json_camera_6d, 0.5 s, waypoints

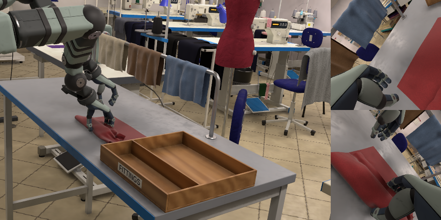R -235 60 1485, -10 95 29, 80 -9 59, 44, tips 12 12 105, 17 69 105, 4 69 105, -11 74 102. L -224 -27 1633, -7 95 30, -91 6 -41, 25, tips 13 -20 105, 18 -58 105, 4 -58 105, -11 -59 102. Base. Camera 1354, 9 -95 -30
{"right": {"position": [-0.235, 0.060, 1.485], "rotation": [-0.585, -0.297, 0.755, 0.805, -0.095, 0.586], "gripper": 0.044, "thumb": [0.012, 0.012, 0.105], "index": [0.017, 0.069, 0.105], "middle": [0.004, 0.069, 0.105], "ring": [-0.011, 0.074, 0.102]}, "left": {"position": [-0.224, -0.027, 1.633], "rotation": [0.406, 0.299, -0.864, -0.911, 0.057, -0.408], "gripper": 0.025, "thumb": [0.013, -0.020, 0.105], "index": [0.018, -0.058, 0.105], "middle": [0.004, -0.058, 0.105], "ring": [-0.011, -0.059, 0.102]}, "base": [0.000, 0.000, 0.000]}

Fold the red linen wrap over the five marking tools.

{"right": {"position": [-0.235, 0.060, 1.485], "rotation": [-0.585, -0.296, 0.755, 0.805, -0.095, 0.586], "gripper": 0.042, "thumb": [0.012, 0.013, 0.105], "index": [0.017, 0.068, 0.105], "middle": [0.003, 0.069, 0.105], "ring": [-0.011, 0.074, 0.102]}, "left": {"position": [-0.206, 0.010, 1.614], "rotation": [0.405, 0.299, -0.864, -0.911, 0.058, -0.408], "gripper": 0.025, "thumb": [0.013, -0.020, 0.105], "index": [0.019, -0.058, 0.105], "middle": [0.003, -0.058, 0.105], "ring": [-0.011, -0.059, 0.102]}, "base": [0.000, 0.000, 0.000]}
